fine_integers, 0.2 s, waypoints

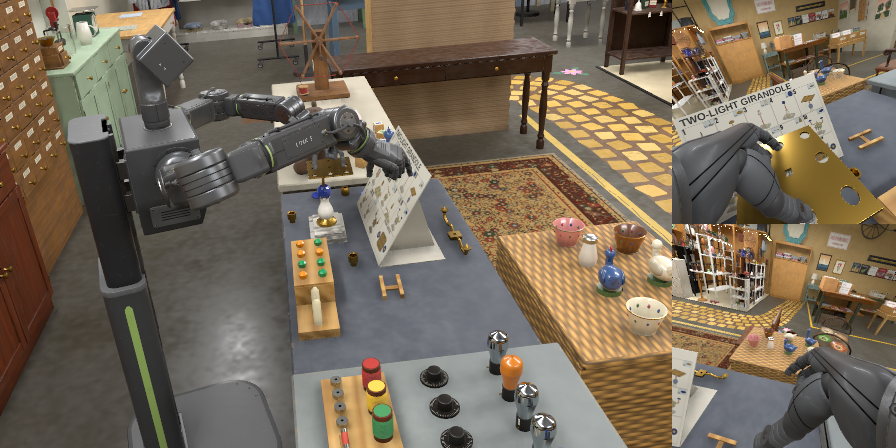R 502 -359 399, 21 44 -87, 90 -44 0, 53, tips 12 -5 104, 12 84 105, 5 37 62, -8 34 55, -18 33 50. L 514 112 240, -11 -44 -89, -97 26 -1, 48, tips 13 2 104, 12 -80 104, 5 -38 53, -8 -34 48, -18 -35 43. Base. Camera -21 -1568 961, 27 84 -46, 94 -34 -7
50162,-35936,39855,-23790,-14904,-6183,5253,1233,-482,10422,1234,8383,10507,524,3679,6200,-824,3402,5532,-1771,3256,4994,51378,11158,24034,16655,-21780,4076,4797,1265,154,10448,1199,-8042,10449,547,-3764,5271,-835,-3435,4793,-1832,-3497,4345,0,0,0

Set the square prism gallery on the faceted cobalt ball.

50140,-35940,39859,-23801,-14896,-6176,5269,1208,-530,10420,1170,8297,10504,525,3694,6118,-826,3405,5530,-1798,3306,4942,50821,16315,24367,16655,-21760,4024,3297,1491,-3244,10159,1486,-4646,10090,548,-3766,5264,-840,-3446,4773,-1806,-3500,4344,7,4,3
